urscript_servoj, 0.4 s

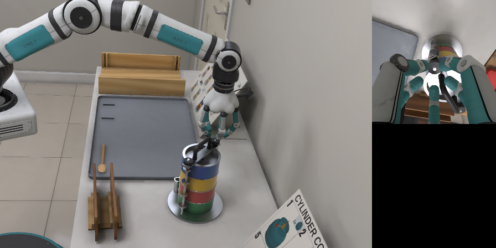R joints 32 48 59 0 73 116, 645 -362 251, 0 0 -100, -85 -53 0, 36, tips 0 -26 146, 25 -8 146, 16 21 146, -15 21 146, -25 -8 146. Torso joints 697. Base. Camera -69 -1286 997, 46 71 -53, 87 -49 9
servoj([0.5549, 0.8460, 1.0330, 0.0013, 1.2654, 2.0295])
rq_move(196)
set_thumb([0.000, -0.026, 0.146])
set_index([0.025, -0.008, 0.146])
set_middle([0.016, 0.021, 0.146])
set_ring([-0.015, 0.021, 0.146])
set_little([-0.025, -0.008, 0.146])
set_torso([0.697])
set_base([0.000, 0.000, 0.0000])

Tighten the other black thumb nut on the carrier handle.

servoj([0.5548, 0.8623, 1.0296, -0.0004, 1.2546, 2.0350])
set_thumb([0.000, -0.027, 0.146])
set_index([0.026, -0.008, 0.147])
set_ring([-0.015, 0.022, 0.146])
set_little([-0.025, -0.009, 0.146])
